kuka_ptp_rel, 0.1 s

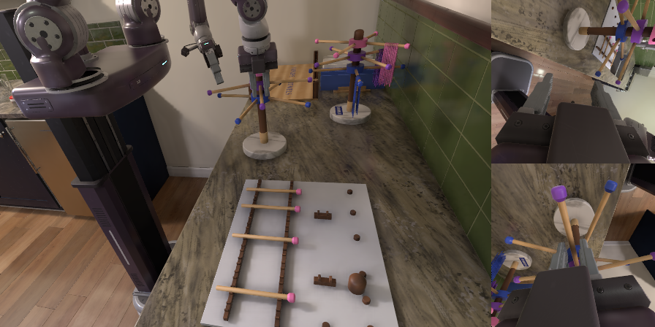R joints -20 29 28 88 23 34 83, 444 2 233, -3 22 -97, -99 -14 -1, 23. L joints 63 27 42 114 59 48 -106, 257 266 203, 37 -67 -64, 12 -65 75, 66. Torso joints 941. Base. Camera 537 -739 508, -18 80 -57, 98 14 -11

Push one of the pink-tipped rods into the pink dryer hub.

R: PTP_REL {A1 -0.01, A2 -0.77, A3 -0.44, A4 0.33, A5 -0.48, A6 0.80, A7 0.59}
